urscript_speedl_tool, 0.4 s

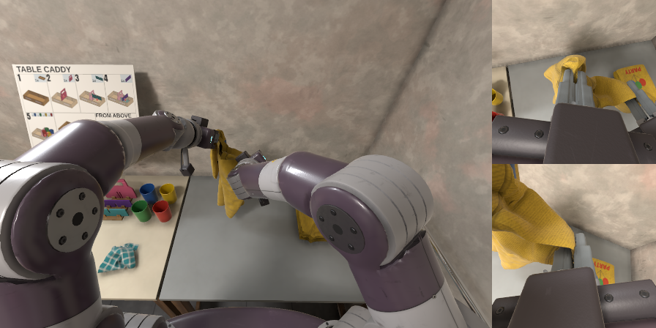R 23 468 498, 11 52 84, 79 -56 24, 7. L -96 390 517, 30 62 73, 92 1 -39, 4. Base. Camera 1663, 0 69 72, 100 0 0

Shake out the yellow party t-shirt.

speedl(in_tool([0.021, 0.035, -0.016, 0.16, -0.04, -0.60]), a=5) # right
rq_move(241) # right
speedl(in_tool([-0.042, -0.018, 0.020, -0.06, -0.03, 0.06]), a=5) # left
rq_move(255) # left
set_base([0.000, 0.000, 0.000])
